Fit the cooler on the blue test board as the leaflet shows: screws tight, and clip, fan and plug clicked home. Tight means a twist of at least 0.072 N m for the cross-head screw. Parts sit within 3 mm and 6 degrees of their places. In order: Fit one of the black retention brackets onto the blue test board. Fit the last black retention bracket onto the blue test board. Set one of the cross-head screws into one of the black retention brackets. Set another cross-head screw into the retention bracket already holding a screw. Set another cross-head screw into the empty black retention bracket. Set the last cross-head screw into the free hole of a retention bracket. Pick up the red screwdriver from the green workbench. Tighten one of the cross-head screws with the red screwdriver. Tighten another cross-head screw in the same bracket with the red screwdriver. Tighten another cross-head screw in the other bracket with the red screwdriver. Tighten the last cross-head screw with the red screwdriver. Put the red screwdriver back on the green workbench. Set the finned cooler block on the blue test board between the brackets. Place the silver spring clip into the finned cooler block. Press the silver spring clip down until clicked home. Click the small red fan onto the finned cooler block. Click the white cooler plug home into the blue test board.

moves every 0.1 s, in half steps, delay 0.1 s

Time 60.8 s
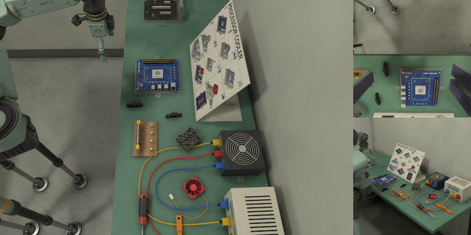C561 R442682421500600500495500600120e356646408

hold
R505508493
R514518482500500500460
R527538467500498500460
R538556452500498500460
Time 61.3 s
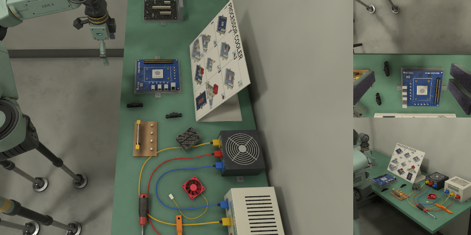C561 R444684419500600500495500600114e357647408

R545572443500498500460e528516515
R547582438500498500460e533516516
R548586437500496500460e540518517
R548588437499496499460e547524519
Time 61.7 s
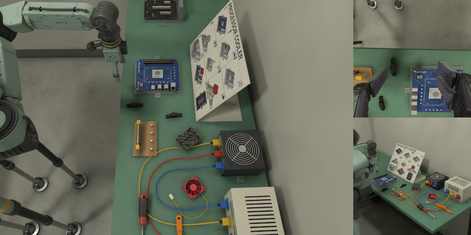C561 R453700407499600500493500600080e362650412

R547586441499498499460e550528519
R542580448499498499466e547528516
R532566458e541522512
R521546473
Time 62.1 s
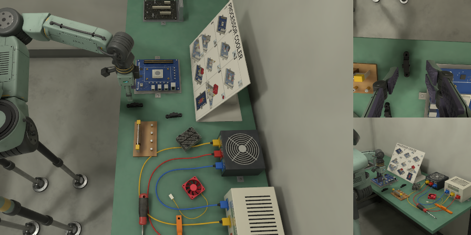C561 R462717396500600500491500600043e373655415

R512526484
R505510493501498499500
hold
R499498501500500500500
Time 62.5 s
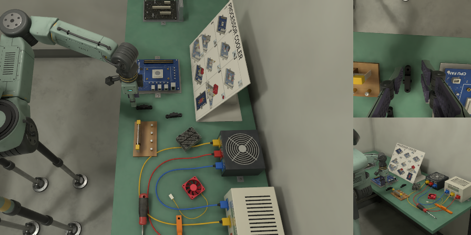C561 R464722393500600500491500600032e377657417

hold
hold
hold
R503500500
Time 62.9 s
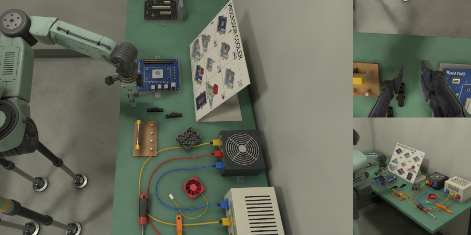C561 R464722393500600500491500600032e377657417

R519498497
R540494490500502500500
R566494483500506500500
R582498480500506500500e588498498
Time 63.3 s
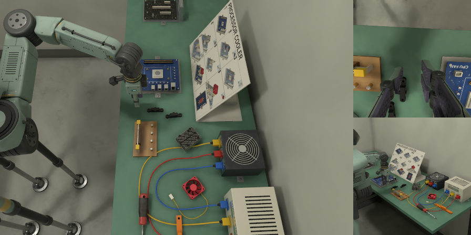C561 R470721392500600500492500600032e381657417

R570504482500504500500e572498496
R549506488501504499500
R523504495
R509500498
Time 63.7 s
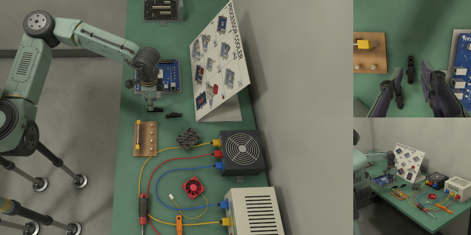C561 R483722388500600500495500600032e396657417

hold
hold
R511516498
R522532494
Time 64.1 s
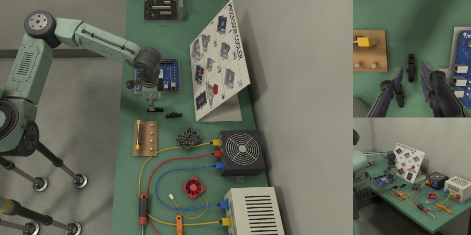C561 R483722388500600500496500600032e397657416

R519544494
R507542499
R500526500
R500512500
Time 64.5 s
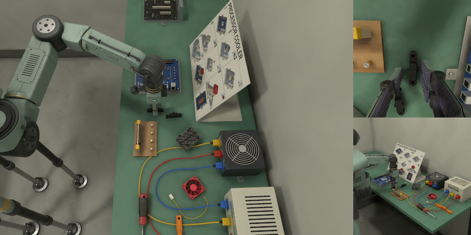C561 R486730388500600500495500600032e401662417

R500502500
R500500500500502500479e497494500
hold
hold
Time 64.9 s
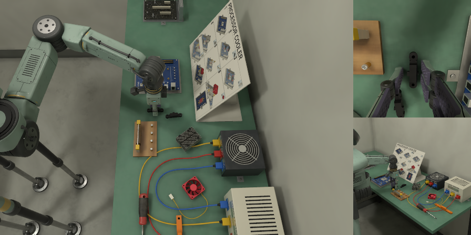C561 R486731387500600500496500600029e401662417

hold
hold
hold
hold
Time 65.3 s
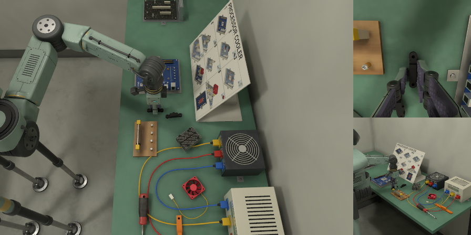C561 R486731387500600500496500600016e401662417

hold
R500480503
R502456509500492500500
R508432533500460500500e493462493
R516424559499426501500e493454490
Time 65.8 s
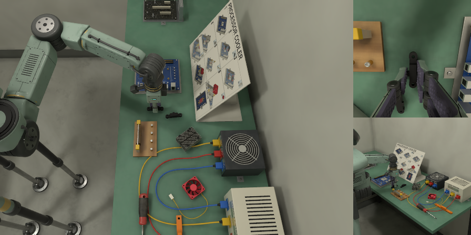C561 R486727388500600500494500600016e400660417

R524438586499404501500e502464490
R532464606500396500500e510476491
R533488616501398499500e520488492
R534498620501396499500e529494493
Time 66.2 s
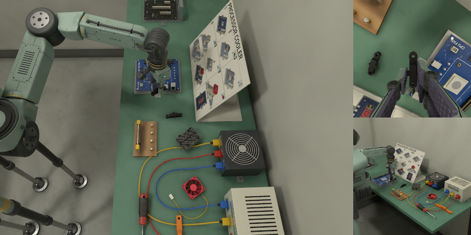C561 R491714404500600499438500578016e401653415

R532514615503400500500e536508495
R529528600503408500500e537518496
R521536573503428500500e528520498
R513530547501454499500e518514499
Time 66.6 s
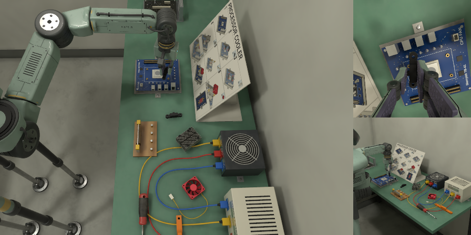C561 R497716428499600499402500518016e408654413

R507520523501476499500
hold
hold
hold
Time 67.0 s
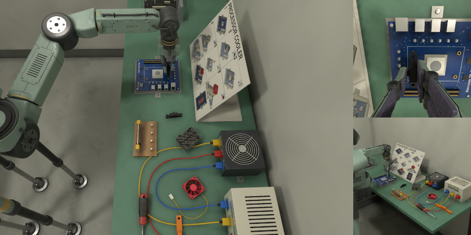C561 R499721434500600499400500496016e411656413

R499514501
R499526501
R500534500
R500530500
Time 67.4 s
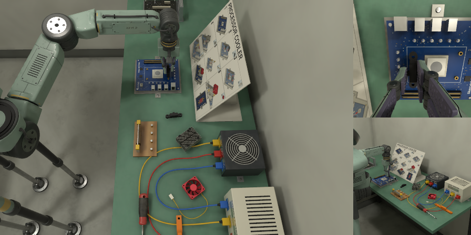C561 R499723434500600499400500496016e411658414

R500520500
hold
hold
R500502500500500500510
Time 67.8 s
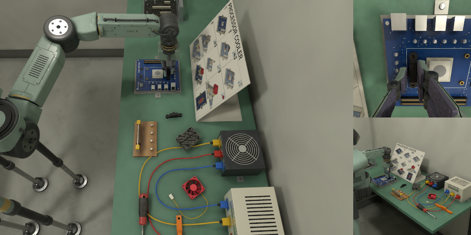C561 R499727434500600499400500496016e411660414

R500502500500500500508
hold
hold
hold
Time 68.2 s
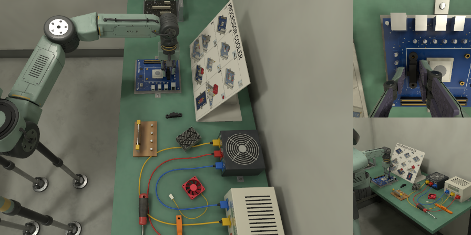C561 R499727434500600499400500496024e411660414

hold
R500478497
R500458494500506500508
R502452485501540499500e497474494
R503462473501576501500e497482494
